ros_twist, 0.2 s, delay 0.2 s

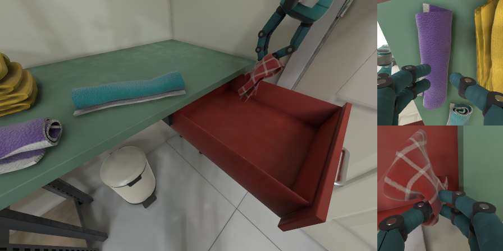R 486 -349 928, 28 12 -95, 87 38 30, 0, tips 0 -12 147, 12 5 146, -12 4 147. L 374 297 998, 10 2 -100, 98 15 10, 25, tips 0 22 145, 12 -20 146, -12 -20 147. Base. Head -18 45. Camera 186 -25 1039, 67 -22 -71, -31 -95 0

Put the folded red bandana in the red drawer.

right_twist: {linear: {x: 0.005, y: 0.001, z: -0.066}, angular: {x: -0.03, y: 0.05, z: 0.00}}
right_gripper: {position: 0.000}
right_thumb: {thumb_x: 0.000, thumb_y: 0.000, thumb_z: 0.000}
right_index: {index_x: 0.000, index_y: 0.000, index_z: 0.000}
right_middle: {middle_x: 0.000, middle_y: 0.000, middle_z: 0.000}
left_twist: {linear: {x: 0.000, y: 0.000, z: 0.000}, angular: {x: 0.00, y: 0.00, z: 0.00}}
left_gripper: {position: 0.024}
left_thumb: {thumb_x: 0.000, thumb_y: 0.000, thumb_z: 0.000}
left_index: {index_x: 0.000, index_y: 0.000, index_z: 0.000}
left_middle: {middle_x: 0.000, middle_y: 0.000, middle_z: 0.000}
cmd_vel: {linear: {x: 0.000, y: 0.000}, angular: {z: 0.00}}
head: {pan: 0.00, tilt: 0.00}
